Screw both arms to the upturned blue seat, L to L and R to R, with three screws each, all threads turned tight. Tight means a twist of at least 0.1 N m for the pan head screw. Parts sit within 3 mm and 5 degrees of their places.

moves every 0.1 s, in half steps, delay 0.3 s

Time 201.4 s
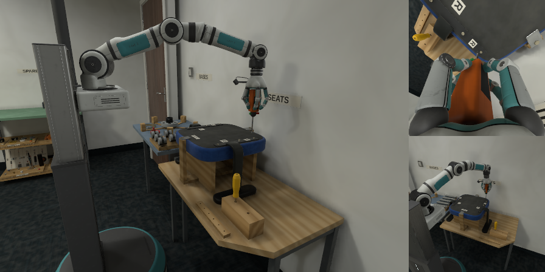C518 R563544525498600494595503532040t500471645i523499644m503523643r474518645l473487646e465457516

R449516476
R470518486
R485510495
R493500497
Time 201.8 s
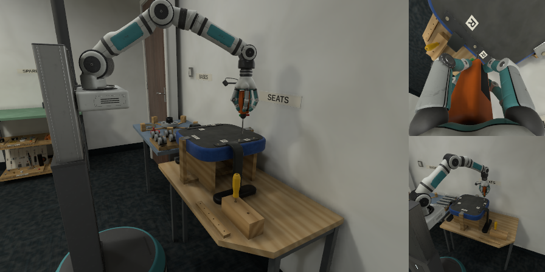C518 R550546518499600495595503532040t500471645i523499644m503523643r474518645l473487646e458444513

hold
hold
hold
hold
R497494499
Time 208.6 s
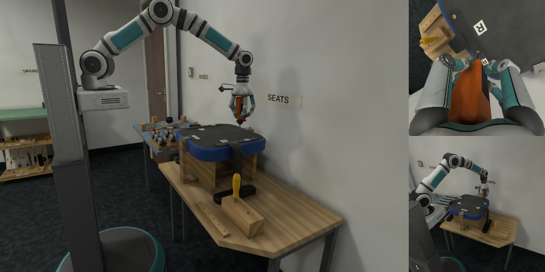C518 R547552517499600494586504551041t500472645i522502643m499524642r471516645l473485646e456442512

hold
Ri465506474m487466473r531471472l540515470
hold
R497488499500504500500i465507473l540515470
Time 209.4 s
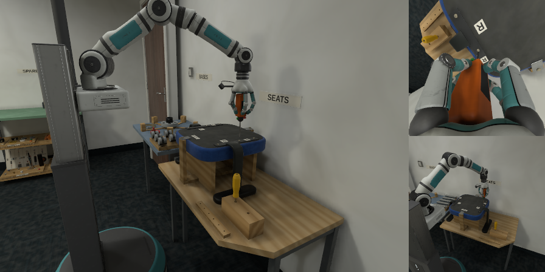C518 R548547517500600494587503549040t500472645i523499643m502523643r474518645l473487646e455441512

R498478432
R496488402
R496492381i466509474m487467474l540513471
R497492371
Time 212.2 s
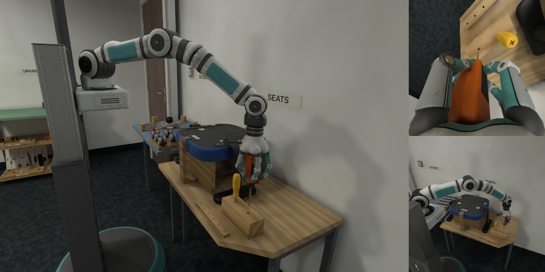C518 R547591435499600493591504542041t500472645i522502643m499524642r471516645l473485646e466477473

hold
R497506502
R497516502
R497526502498500501500
R497526502497500502500
R497526502
R498520501
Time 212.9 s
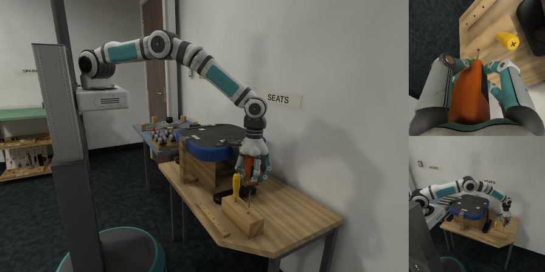C518 R547595435498600493591504542041t500472645i522502643m499524642r471516645l473485646e466480473

R498522501
R497526502
R496538501
R497544499
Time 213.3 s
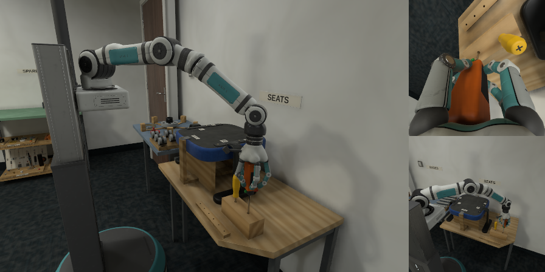C518 R547600435497600492591506542041t500472645i522502643m499524642r471516645l473485646e467484473

R497544499
R498534501
R497522502
R497512502
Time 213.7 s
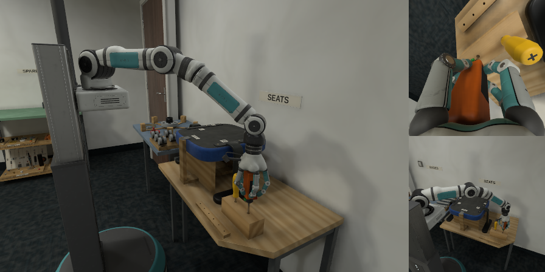C518 R546610435497600492591506542041t500472645i522502643m499524642r471516645l473485646e468491472

R497504499
hold
Rt501529483i468507475m490466475r532472472
hold
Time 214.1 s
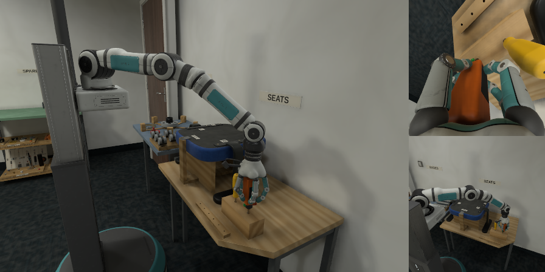C518 R547615435498600492591505542041t500472645i522502643m499524642r471516645l473485646e468498472

R498500501t500523488i474506483m489475482r524476481l533511480
Rt500508496i490502495m497490495r509491495l513504495
Rt500499500i500500501m500500501r500500501l501500500
Ri501500500m501500500r501500500l501500500
Ri501500500m501500500r501500500l501500500
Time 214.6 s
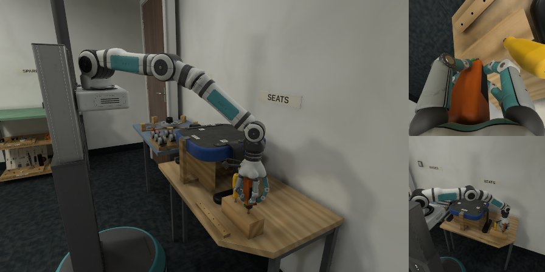C518 R547615435497600492591506542042t500472645i522502642m498524642r470515645l473485646e468498472

Rt500500499i501500499m501500499r501500499l501500499
Rt500498499i503499499m502502499r499502499l499500499
Rt500493500i510494501m509507501r499507500l494500499
Rt500487501i515490503m519510503r502515501l489501499
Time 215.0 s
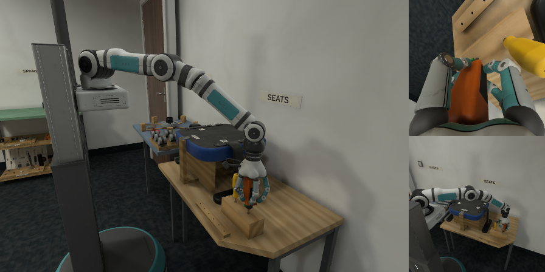C518 R547615435498600492591505542046t500469646i524501643m499526643r469517646l471484647e468498472

Rt500487501i515489503m519511504r501515501l488500500
Rt500488501i513490502m518509503r501514501l489500500
Rt500494500m512505501r501508500
Rt500498501i506496501m507502501
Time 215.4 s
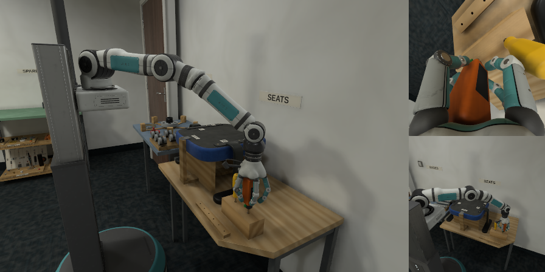C518 R547615435498600492591506542062t500459646i535494645m512533644r470527646l463485646e468498472

Rr501502500
Rt500501500i503498500m502500500
Rm501500500
Ri503499501
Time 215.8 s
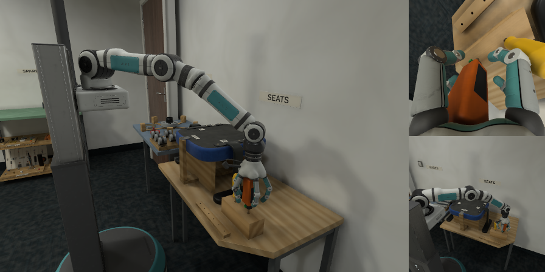C518 R547615435498600492591506542079t500451646i544486646m526539646r471537646l455485646e468498472

Ri502500500
Ri502500500r500501500
hold
Ri501501500
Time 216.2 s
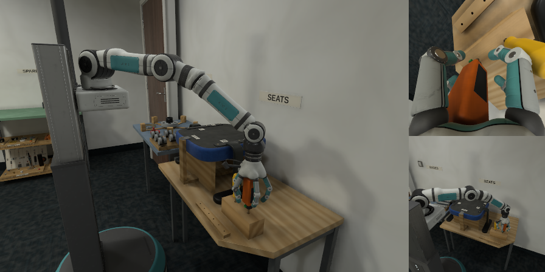C518 R547615435498600492591505542080t500452647i547484647m528539647r472538646l454485646e468498472

Ri500501500
R497494502
R497482502
R498464501i499501500
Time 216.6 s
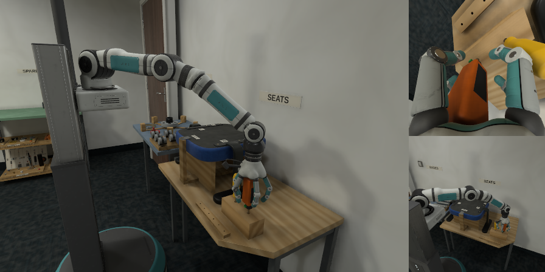C518 R547615435498600492591506542080t500452646i547484647m528539647r472539646l454485646e468498472

R497438499
R497416499i499500500
R497404499
R496404501
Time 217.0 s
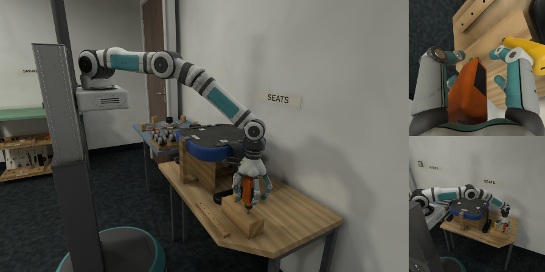C518 R547610435498600492591505542080t500452646i547485647m528539647r472539646l454485646e468491473

R498404501
R498402501
R497404502
R496410501
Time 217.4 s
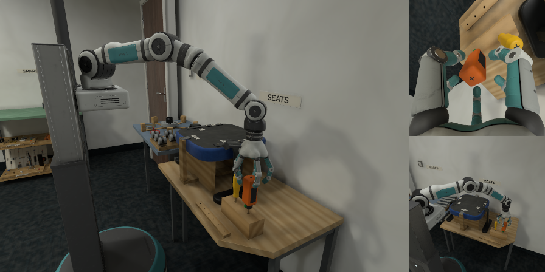C518 R546591435498600492591505542080t500452646i546485647m528539647r472539646l454485646e465475473

R498430501
R498454501
R498476501
hold
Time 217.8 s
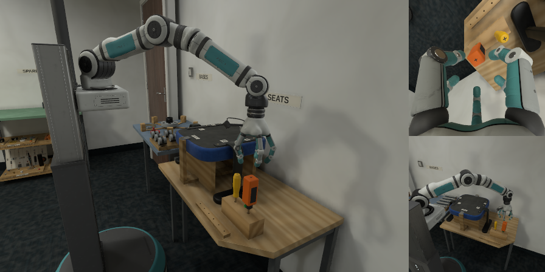C518 R546573435498600492591505542080t500452646i546485647m528539647r472539646l454485646e463465474

hold
hold
hold
hold
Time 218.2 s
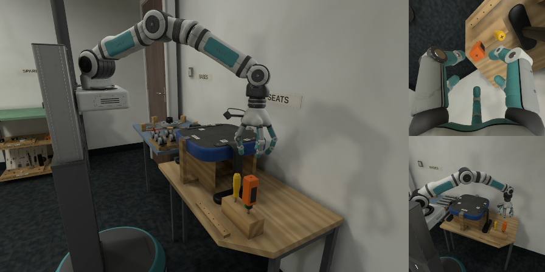C518 R546567435498600492591506542080t500452646i546485647m528539647r472539646l454485646e462462475

hold
hold
hold
hold
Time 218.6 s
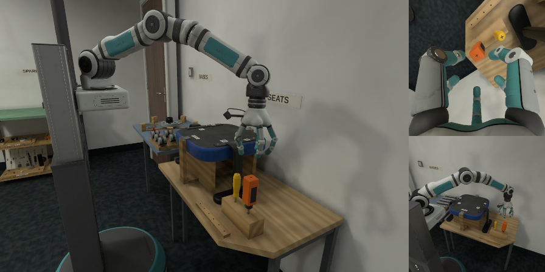C518 R546567435498600492591506542080t500452646i546485647m528539647r472539646l454485646e462462475

hold
hold
hold
hold
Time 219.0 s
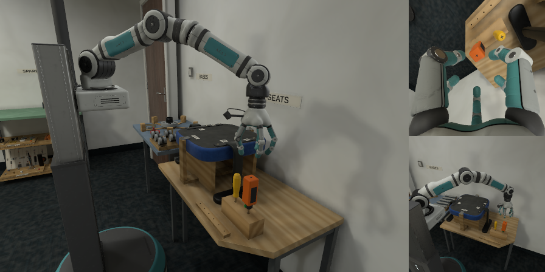C518 R546567435498600492591506542080t500452646i546485647m528539647r472539646l454485646e462462475

done
